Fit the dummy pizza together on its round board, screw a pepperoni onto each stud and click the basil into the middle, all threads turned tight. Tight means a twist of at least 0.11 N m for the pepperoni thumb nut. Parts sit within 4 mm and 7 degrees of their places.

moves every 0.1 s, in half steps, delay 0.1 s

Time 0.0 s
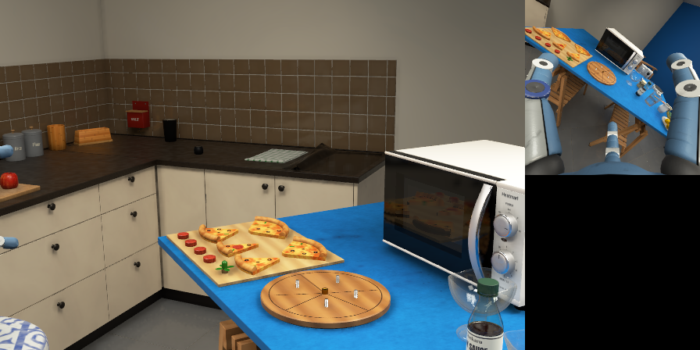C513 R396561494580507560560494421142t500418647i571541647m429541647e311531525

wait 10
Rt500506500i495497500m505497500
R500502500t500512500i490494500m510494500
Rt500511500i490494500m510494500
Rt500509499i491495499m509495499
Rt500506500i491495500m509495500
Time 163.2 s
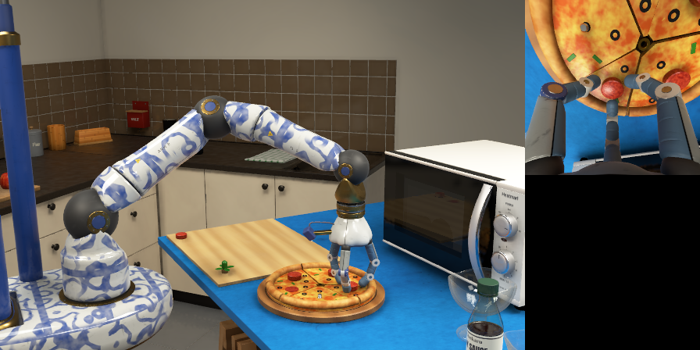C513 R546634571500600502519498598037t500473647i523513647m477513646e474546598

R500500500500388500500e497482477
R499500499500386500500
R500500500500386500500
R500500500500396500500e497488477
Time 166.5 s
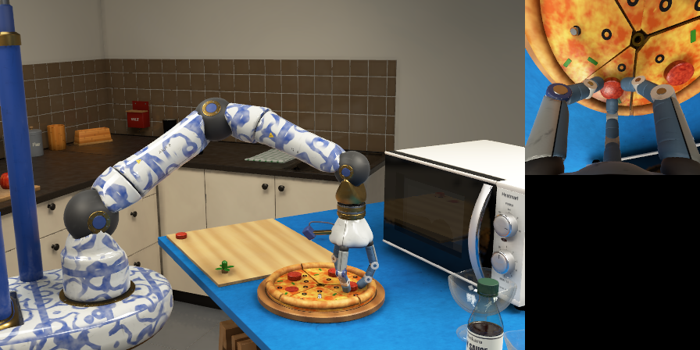C513 R547635571500600502567498574026t500479647i517511647m482510646e475549602

R497500503500614500500e502522524
R497500503501614501500
R497500503501612501500i489490493e503524520
R499500501500612500500
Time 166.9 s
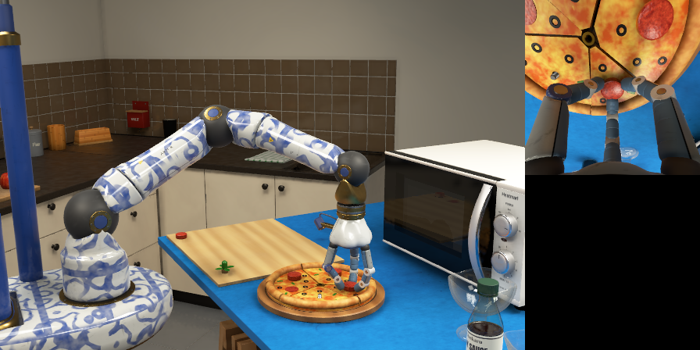C513 R546635571500600502600500510026t500479646i517511647m482510646e476553605

R499500501500614500500
R497500503500614500500e502522518
R497500503500612500500
R500500503500612500500e503524514
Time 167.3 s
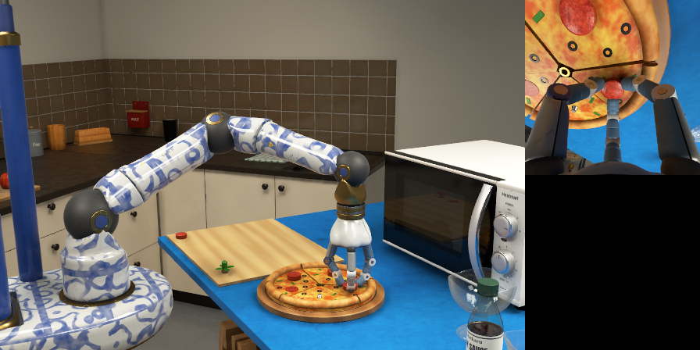C513 R546635570500600502567501426026t500479646i518511646m483511646e476558610

R500500503500614500500
R500500503500614500500e505522513
R499500501500612500500i487489494m512491494
R499500501500612500500e504522510
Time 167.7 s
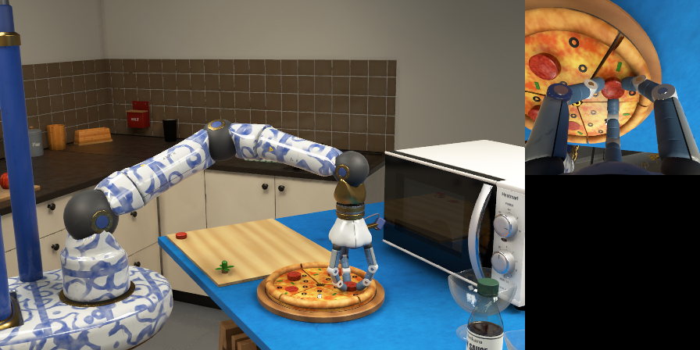C513 R546635571500600501490501400026t500479646i519511646m483511646e477563612

R499500501501614499500
R501500501501606499500e504520507
R500500500501568501500
Ri486490493m510490494
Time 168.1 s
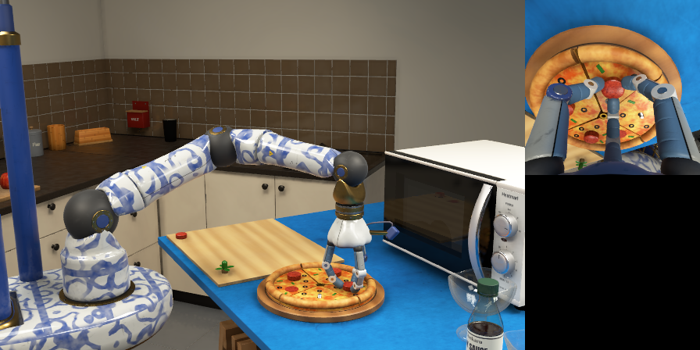C513 R546635571501600502423502436025t500479646i519511647m484511646e478567614

Rt500509496i488491494m508492495
Rt500508497i490492495m506493496
R500500500500500500500t500506498i493494497m505495498
Rt500502499i497498499m502498499
R501498501t500500499i501500500m500501500
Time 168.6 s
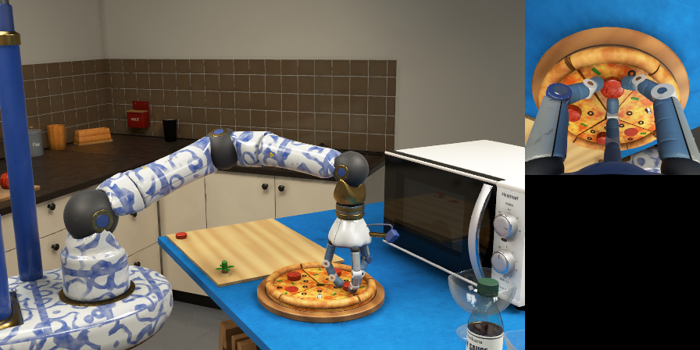C513 R546635570500600502420501439027t500478647i519511647m483510646e478567614

Rt500499500i501501500m499501500
R500500500500492500500t500499500i501501500m499501500
R500500500500454500500t500498500i502501500m498500500
R500498500500412500500t500496500i503501500m497501500e497486494
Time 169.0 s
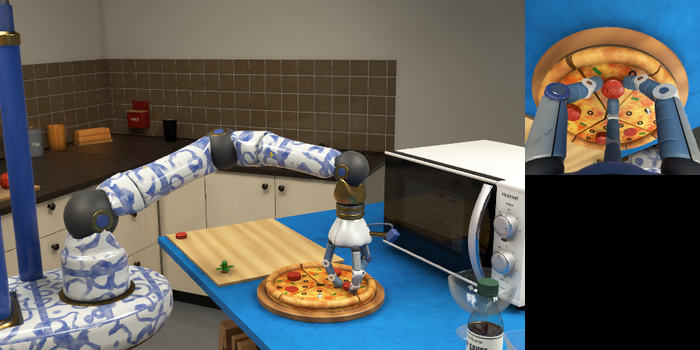C513 R546635571500600502424501435030t500477647i521512647m482512646e478566614

R499498499500392500500t500497500i503501500
R499500499500388500500e496482493
R500498500501386499500m498501500
R500498500500386500500i500500499m498501500e498482490
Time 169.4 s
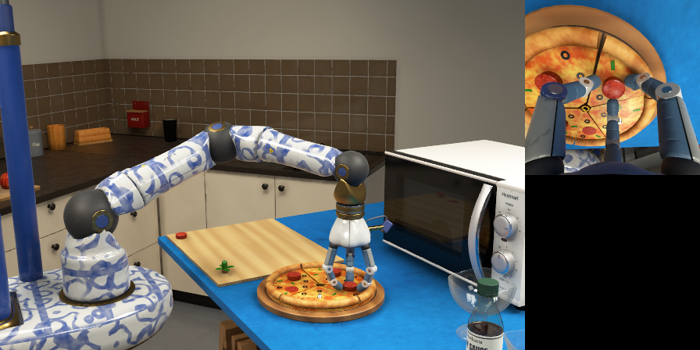C513 R546635571500600502503502400037t500473647i524514647m479513646e477561612

R501498499499386499500
R500500500499386499500
R500500500500388500500m499500500e495480487
R500500500500388500500
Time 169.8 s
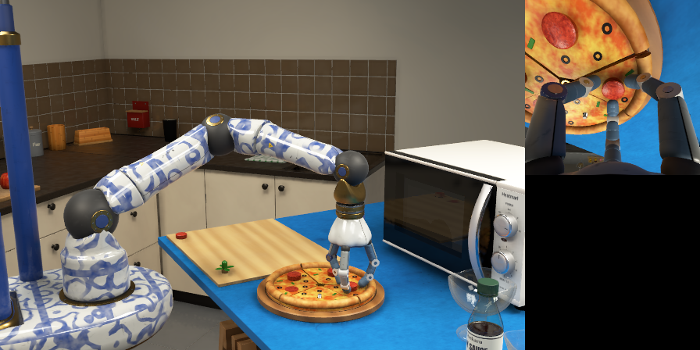C513 R546635571500600502569501428037t500473647i524513646m477513646e476558610

R500500500500386500500e497480486
R500498500500386500500
R500498500500388500500e497480483
R500498500500388500500
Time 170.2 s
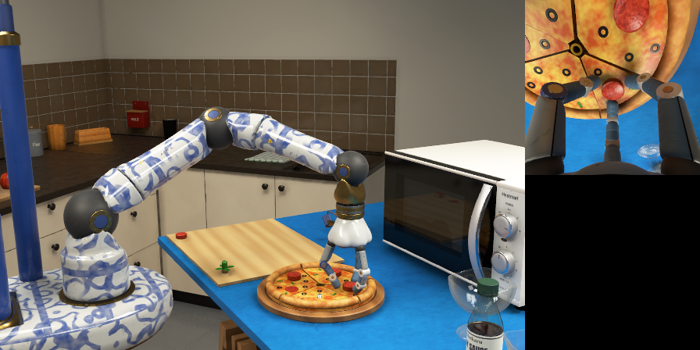C513 R546635571500600502599499513038t500473647i524513646m477513647e475552606

R499500499500386500500
R501500499499386499500e498480482
R500500500499388499500
R499500501500388500500
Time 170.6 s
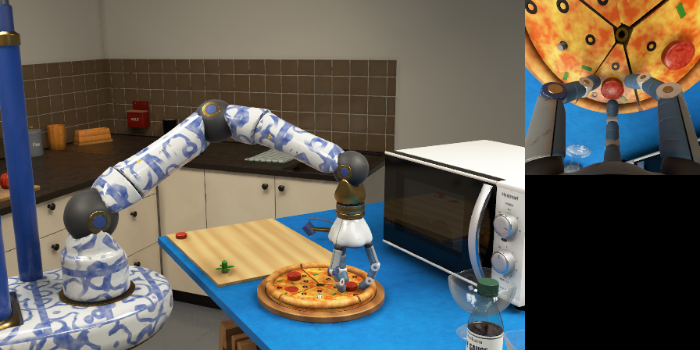C513 R546635571500600502557498582038t500473647i524513646m477513647e475548601

R500498500500386500500e497484477
R500498500500386500500
R500500500499388499500
R499500499499388499500e497482477
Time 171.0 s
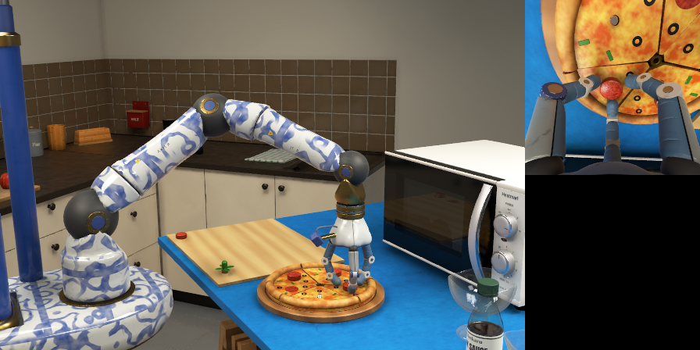C513 R546634572500600502488498599038t500473647i524513646m477513647e474545597

R500500500500386500500
R500500503500394500500
R500498500500434500500
R499498499500476500500
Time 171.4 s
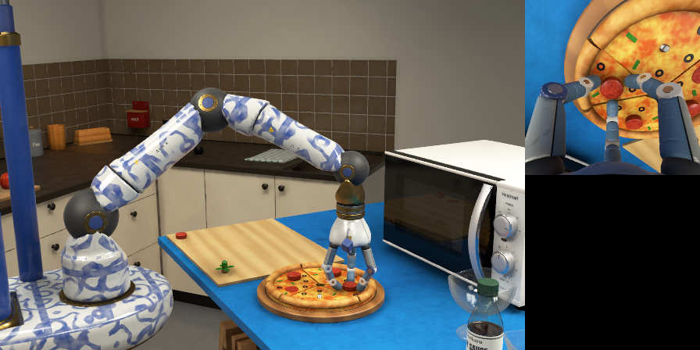C513 R546634572500600502422499562038t500473647i524513646m477513647e473541592

R500500500500496500500
R500500500
Rt500503500i498499500m502499500
R501500501t500505500i496498500m504498500
R501502501t500505500m504498500
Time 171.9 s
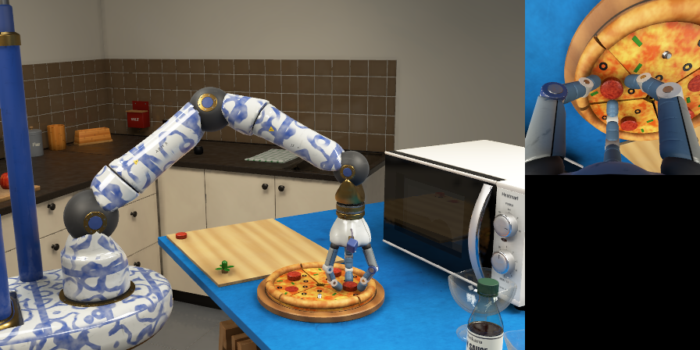C513 R546634572500600502419499559035t500475647i523513646m478513647e473541591

Rt500505500i496498500m504498500
Rt500499500i496498500m504497500
Ri501500500m504497500
R499500501500508500500t500503499i499499499m501499499e502504510
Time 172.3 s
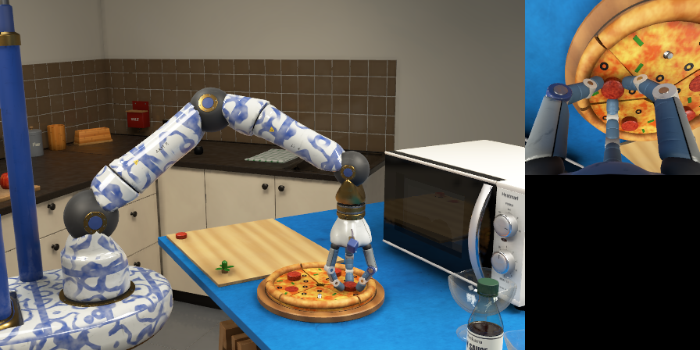C513 R546634572500600502419499559029t500477647i520511647m481511647e474541591

R500500500500544500500t500509497i494497497m505498497e502508518
R500500500500582500500t500511496i489494495m509496495
R500500500500602500500t500511496m509495496
R499500501500608500500i489493495m510494495e502518527
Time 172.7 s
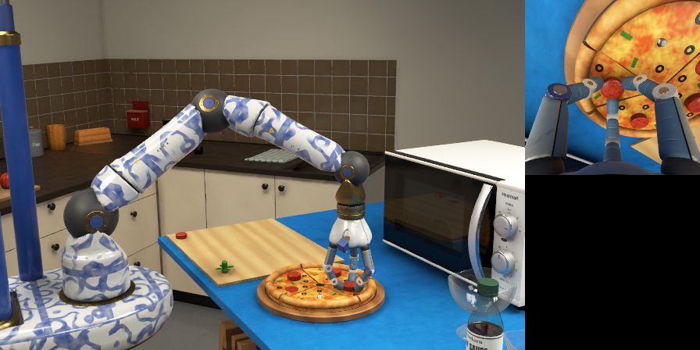C513 R547635572500600502449499586026t500478647i519511646m483510646e474543595

R499500501500608500500t500512495i488492494m511493494
R499498501501606501500t500513495m512493494
R499498501501606501500e503518523
R499500501500606500500t500512495i489491494
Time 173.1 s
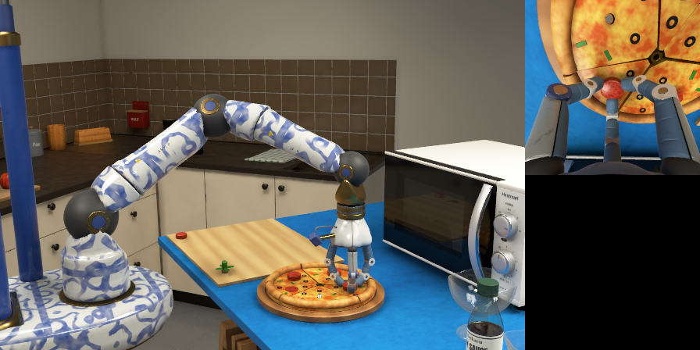C513 R547635571500600502525498597026t500479647i518511646m483510646e475547600

R497498503500606500500
R499498501500608500500e503522523
R499498501500608500500
R499498501501606499500
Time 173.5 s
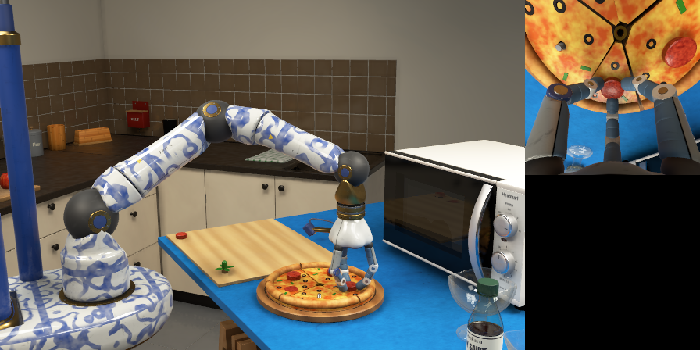C513 R546635571500600501586499551026t500479647i518511646m483510646e475551605

R499498501503606500500e502520518
R499498501501606501500
R500498503500606500500
R500498503500606500500t500512495i489490494m512492494e503522517
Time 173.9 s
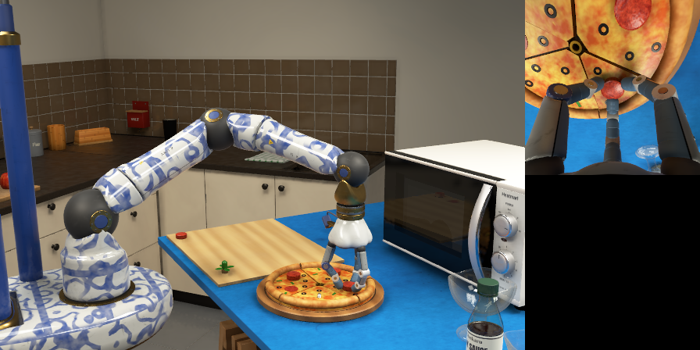C513 R546635571500600502599500485026t500479647i518511646m483510646e476555607

R500498500500608500500
R500498500500608500500
R500498500500606500500e502520513
R500500500500606500500
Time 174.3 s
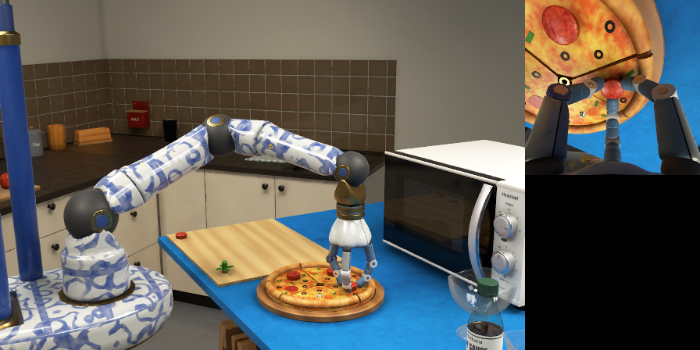C513 R546635571500600502551502414026t500479647i519511646m483510646e477560611

R500498500500608500500
R500498500500606500500e502520510
R500500500500596500500
R500500500500584500500
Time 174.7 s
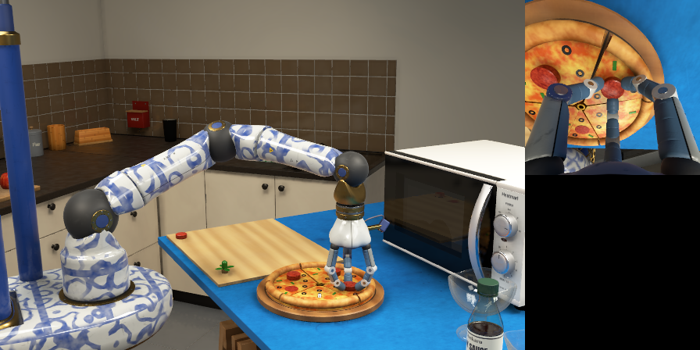C513 R546635571500600502485502401026t500479647i519511646m483510646e477563612

R501498499500572500500e503514506
R501498499500562500500m509489495
R501500499500550500500
R500500500500540500500
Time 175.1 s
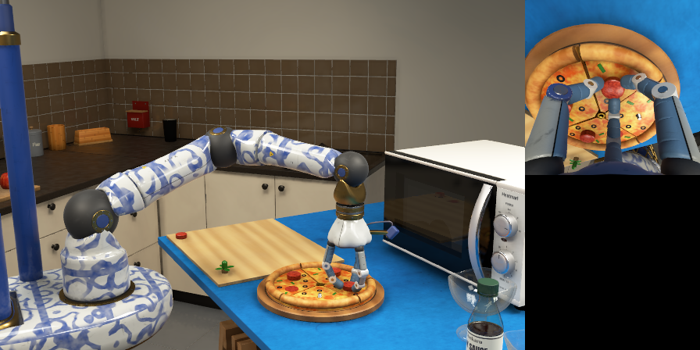C513 R546635571500600502436502424026t500479647i520509646m485512646e477566614

R500500500500524500500i486494494m507488494
hold
Ri484496494m506485494
hold
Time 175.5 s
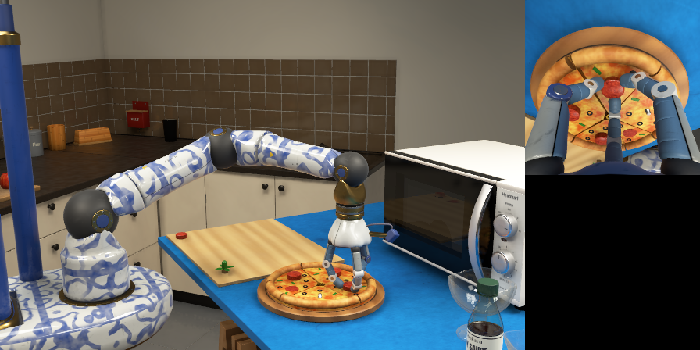C513 R546635571500600502422502437026t500479647i521507646m486513646e478566614

Rt500509496i488497496m506493496
R500498500t500503499i496499499m502496499
R500496500t500499500i501500500m499500500
Rt500499500m499500500
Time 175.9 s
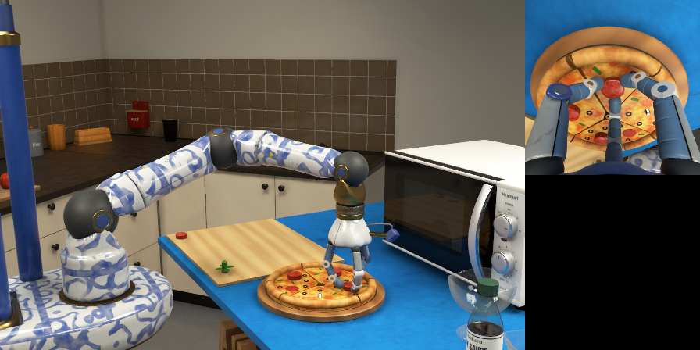C513 R546635571500600502423502437028t500477647i522507646m485514646e478566614

R500494500t500498500i501501500m498500500
R499482499t500498500i502501500m498501500
R497470500500496500500t500497500i503502500m497501500
R492450506501474499500i501503500m495501500e486476503
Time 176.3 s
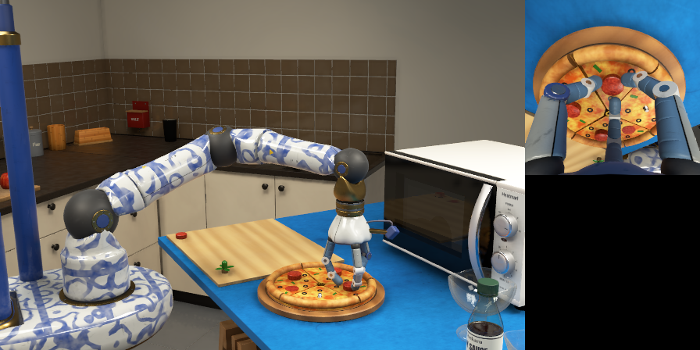C513 R546633571500600502423502437032t500475647i524508647m483514646e477565614

R481436517501446496500i500503500m495500500e472460512
R454444545503418489500i499503500m496499500e437440540
R430460571504400482500e402426559
R413472586501394476500i499502500e377420560
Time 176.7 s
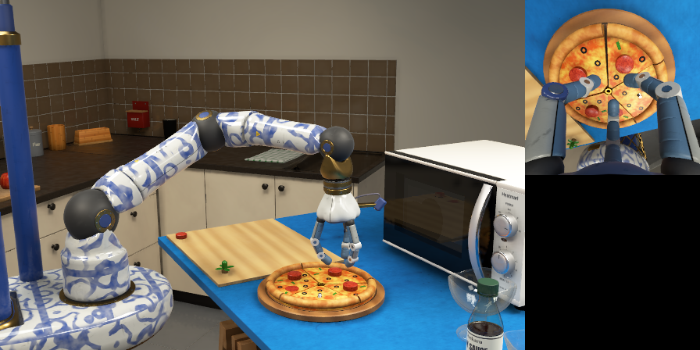C513 R538621580508600506468508406037t500473647i524512647m478514646e464552621

R407478589498392473500m499500500e365420546
R406482590494392472500e359426529
R408484591491392472500e359432512
R409488593485394475500e360444499
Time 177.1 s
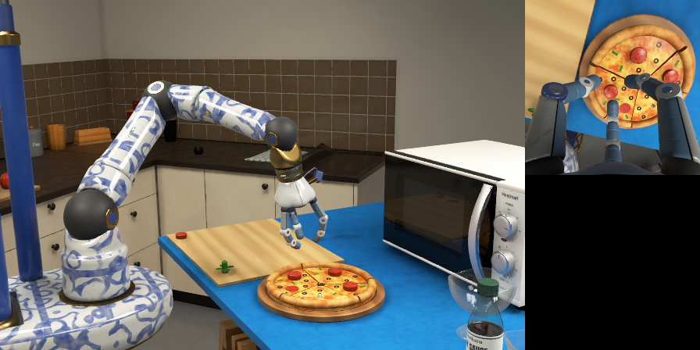C513 R521617597521597512537504407038t500473647i523513647m477514646e442540628

R409492593481394476500e367456489
R409496593475394479500
R409498593473394482500
R410500594471394484500
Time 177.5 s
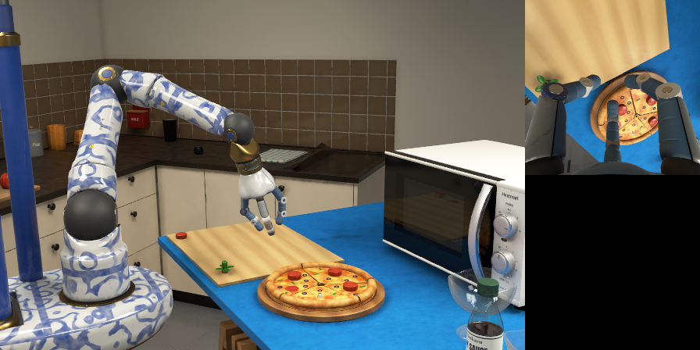C513 R499615619526595516593479471038t500473647i523513647m477514646e407529625

R410502594471394484500e403490471
R410502594470394485500
R409504596470394488500
R410508594470394494500
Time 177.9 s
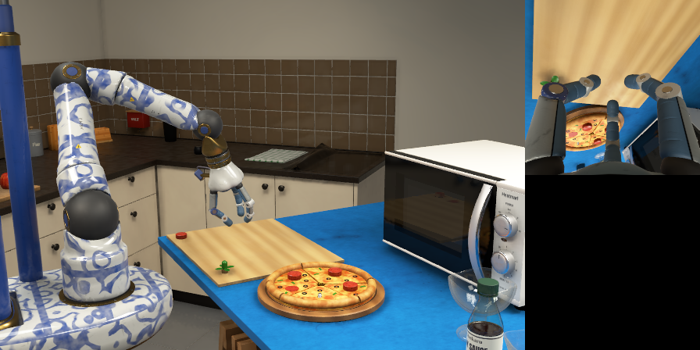C513 R482615637526595515586470541038t500473647i523513647m477514646e392527620

R412510593470394499500e475494482
R415514593470394505500e494498494
R416518594472394509500e511500505
R416520594476394511500e522502512
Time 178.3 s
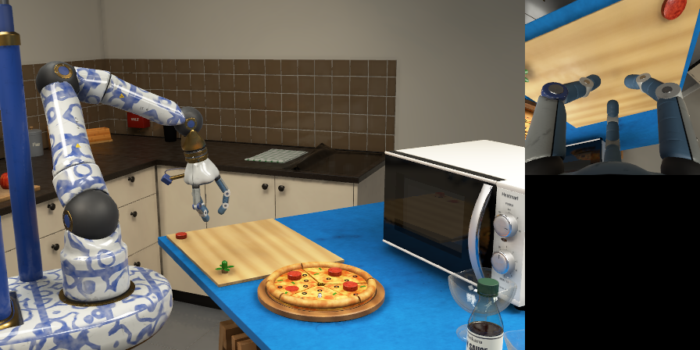C513 R460619659513599509520488597038t500473647i523513647m477514646e386527617

R417522590481398515500e525508523
R430536577486422514500e522518535
R448548558490452513500e517526541
R473548532497478509500e511522532
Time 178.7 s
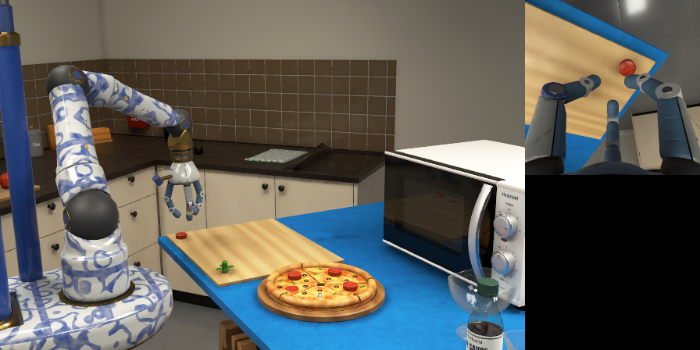C513 R445626675501600501464499593038t500473647i523513647m477514646e389531624

R490538510e506516520
R500520500
hold
hold
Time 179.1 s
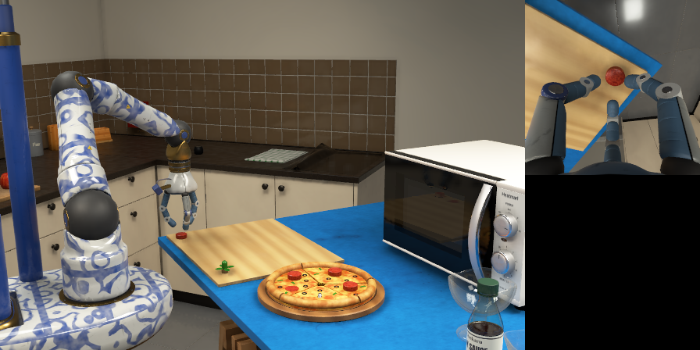C513 R443631677499600502461498592038t500473647i523513647m477514646e390533626

R501500499
R500502500t500498499i502501500m498501500
R496514502t500497499i503502500m497501500
R493526502t500497500
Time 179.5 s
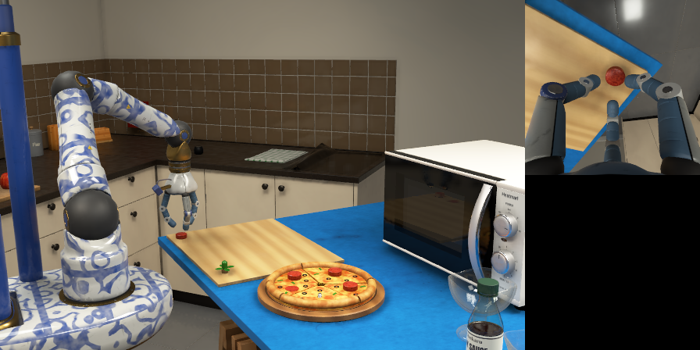C513 R443632677499600502462498592041t500472646i525514647m475515646e390533626

R493528502
R497520500
R499516499
R500514500
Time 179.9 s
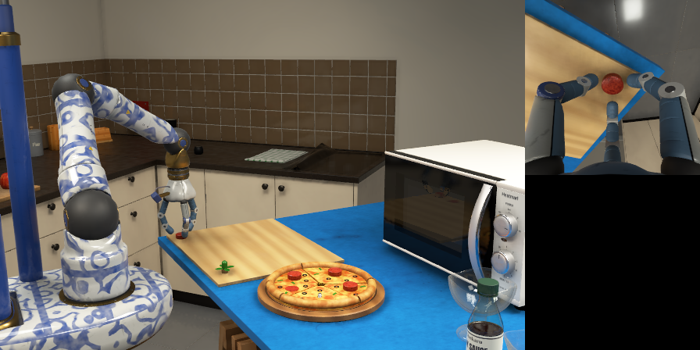C513 R442637677499600502462498592044t500470647i526515647m474515646e390535628

R500510500
R500506500
hold
hold
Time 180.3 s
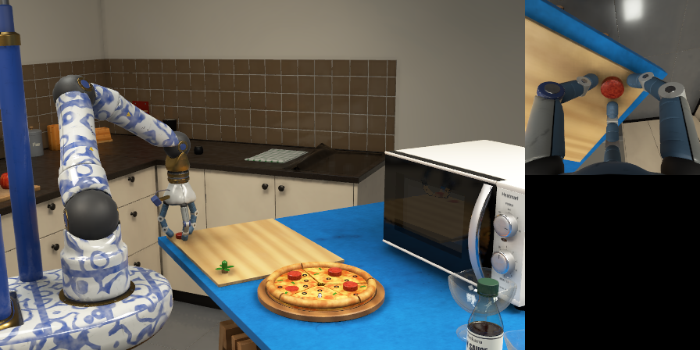C513 R442639677499600502462498592044t500470647i526515647m474515646e390535629

Rt500503500i497498500m502499500
Rt500505500i496497500m504498500
Rt500505500i496497500
Rt500505500i495497500m504498500
Rt500505500i495498500m504498500
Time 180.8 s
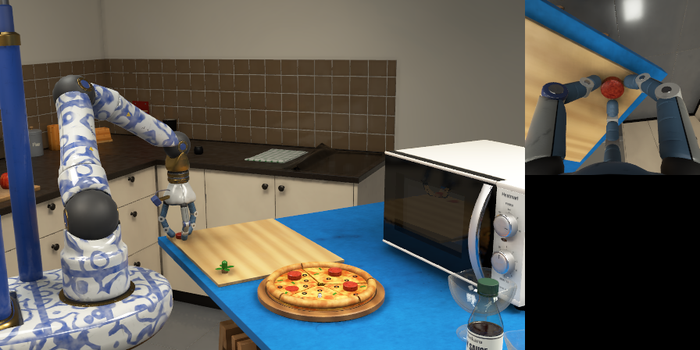C513 R442639677499600502462498592034t500475647i522512647m478513646e390535629

Rt500505500i495498500m504498500
Rt500506500i495497500m504498500
Rt500501499i499499499m500499500
Rt500505498i494496497m505497498
Rt500509496i489493494m511493495
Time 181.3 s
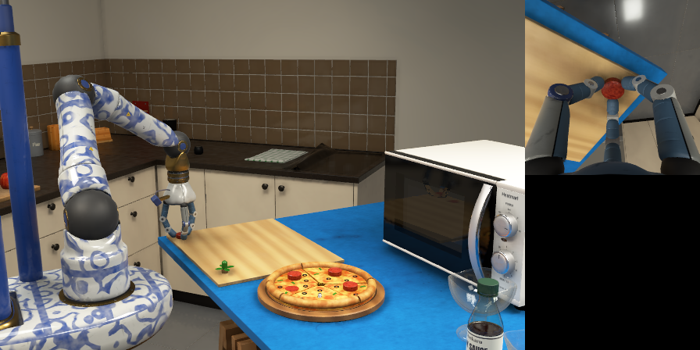C513 R442639677499600502462498592029t500478647i519511647m480512647e390535629

Rt500512495i486491493m514492493
R500496500
R500490500
R500480500
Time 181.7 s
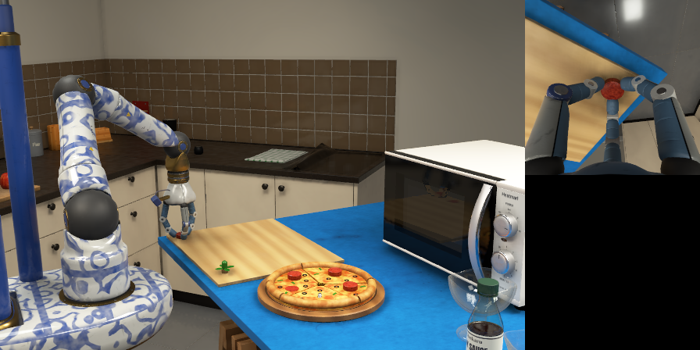C513 R442639677499600502462498592026t500479647i518510646m482511646e390535629

R501472499e497492492
R501464499e496490490
R501462499e498488487
R500476500
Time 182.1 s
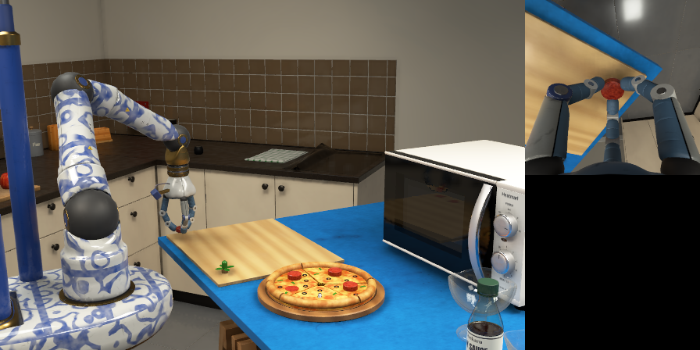C513 R442633677499600502462498592026t500479647i518510646m482511646e389533626

R500492500499500501500
R500498500
hold
hold
